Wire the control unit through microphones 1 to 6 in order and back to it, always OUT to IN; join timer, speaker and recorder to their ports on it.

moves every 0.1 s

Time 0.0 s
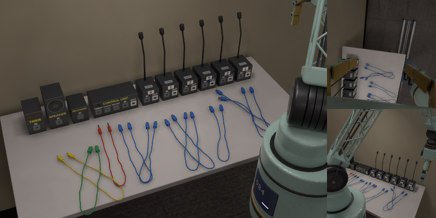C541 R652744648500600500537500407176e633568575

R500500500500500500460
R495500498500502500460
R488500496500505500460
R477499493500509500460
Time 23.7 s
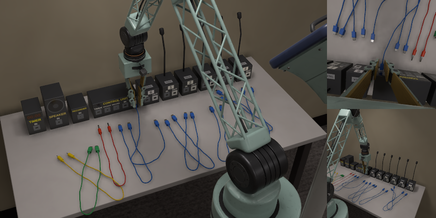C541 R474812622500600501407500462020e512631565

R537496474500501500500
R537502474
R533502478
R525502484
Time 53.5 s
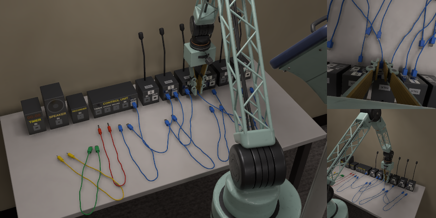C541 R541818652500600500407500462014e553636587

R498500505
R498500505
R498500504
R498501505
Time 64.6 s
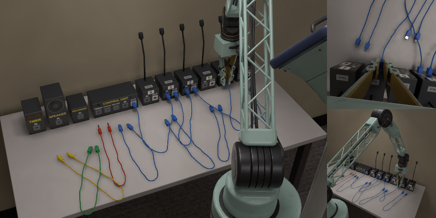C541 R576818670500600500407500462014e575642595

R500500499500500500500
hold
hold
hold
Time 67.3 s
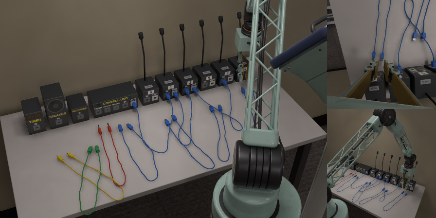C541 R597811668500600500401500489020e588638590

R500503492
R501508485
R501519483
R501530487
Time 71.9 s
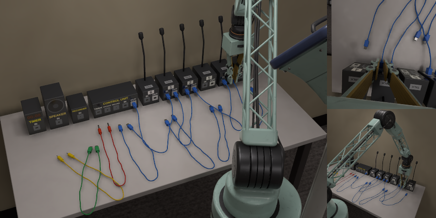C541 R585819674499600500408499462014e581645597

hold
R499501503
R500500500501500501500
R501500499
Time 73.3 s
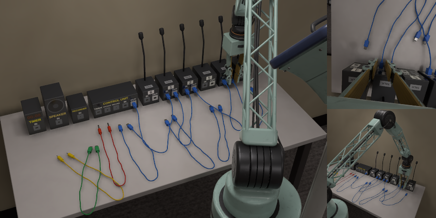C541 R585819673499600500408499462030e581644597

R504484496500501500490
R516479494500504500500
R529482493500508499500
R541490494499510499500
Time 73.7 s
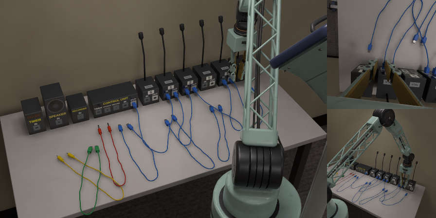C541 R591812671499600501406499467022e585639592

R543498495499509499500
R537504497499507499500
R525502497500505499500
R512501499500503499500
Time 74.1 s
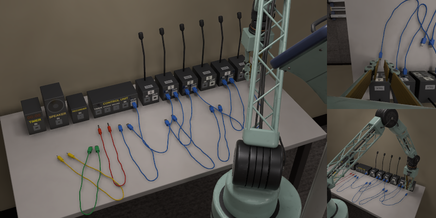C541 R606811670499600500403499478020e593639591

R504501500
hold
hold
hold
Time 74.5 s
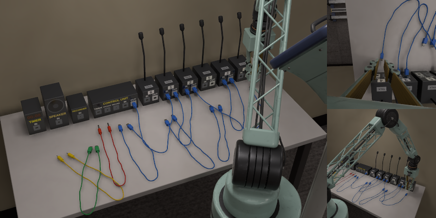C541 R607811670500600500402500479021e594640591

hold
hold
R502503492
R504508485
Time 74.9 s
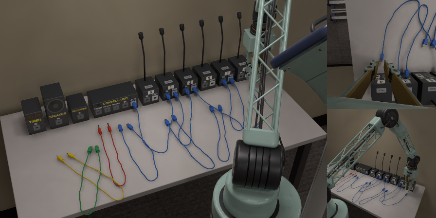C541 R608812668500600500402500478021e594639591

R504519483
R503530487
R502532492
R501523497
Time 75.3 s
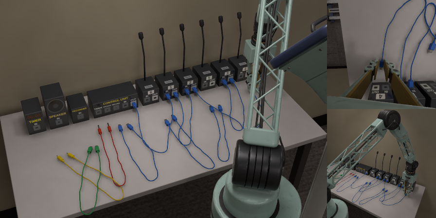C541 R609823663500600500402500479020e596643593

R499512499
hold
hold
R500499500500500500479
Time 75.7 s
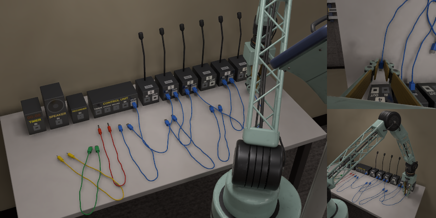C541 R609825663500600500402500479021e596645595

hold
hold
hold
hold
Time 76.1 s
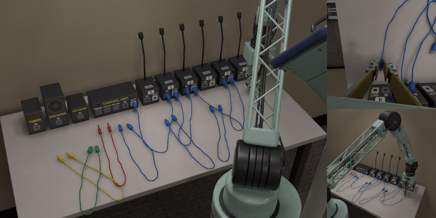C541 R609825663500600500402500479014e596645595

hold
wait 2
R500492500500499500500
R499482501500498500500
R496471506500495500500
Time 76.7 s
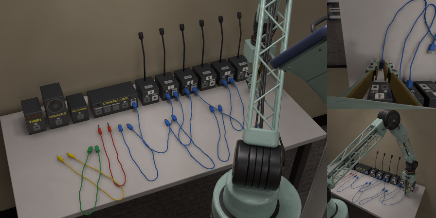C541 R608820663500600501403500476014e596643593

R490469513500492500500
R483482523499490500500
R480499529499490500500
R484515525500493500500
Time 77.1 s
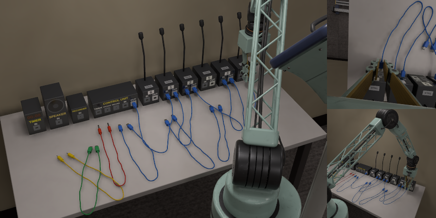C541 R602815673500600499407500463014e591642593

R491516515
R498511506
R500505501
hold
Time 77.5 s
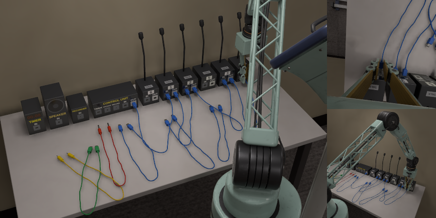C541 R600819675500600501407500462014e590646597

R500500500500500500500
hold
hold
hold
R499500501
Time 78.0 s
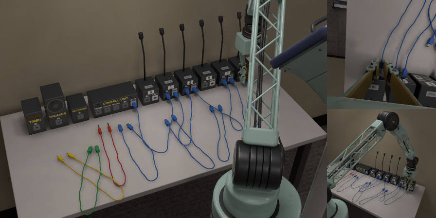C541 R600819675500600500407500462014e590646597

R499500503
R498500505
R498500505
R498501504
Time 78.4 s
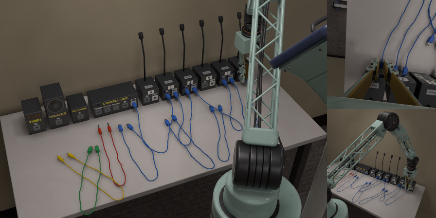C541 R600819676500600500407500462014e590647598

R498500505
R498500505
R498500505
R498500505
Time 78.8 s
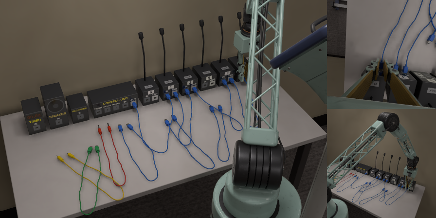C541 R599819678500600500407500462014e589648599

R497500506501500500500
R497501506502500500500
R498501506
R498500507502500501500
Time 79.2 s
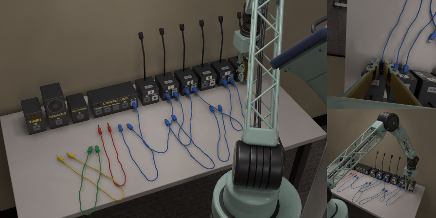C541 R599819679500600501407500462014e589648599

hold
hold
R499500503501500500500
R500500500
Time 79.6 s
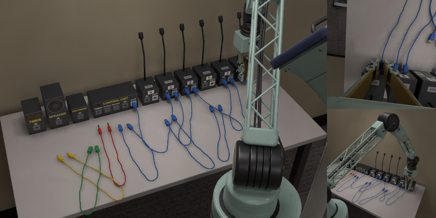C541 R599819679500600500407500462014e589648599

R500500499500500500500
hold
R500500500
hold
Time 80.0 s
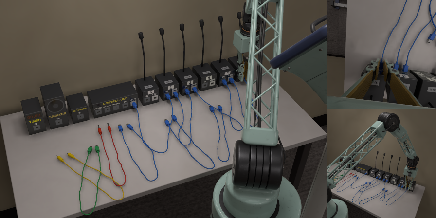C541 R599819679500600500407500462014e589648599

hold
R500500499500500500516
hold
hold
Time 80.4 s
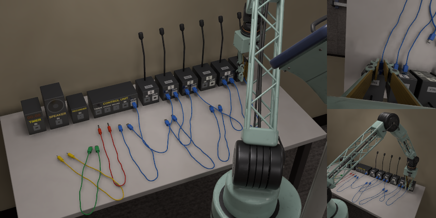C541 R599819679499600500407500462022e589648599

hold
hold
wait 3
R500493498
R499486495500500500490
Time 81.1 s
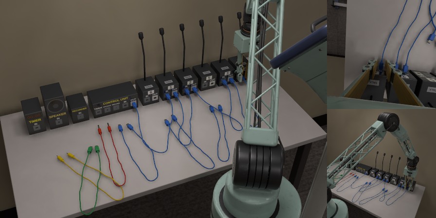C541 R599818678499600500407500462030e589647598

R493480487500501500500
R484481478
R474486469500502500500
R467494464
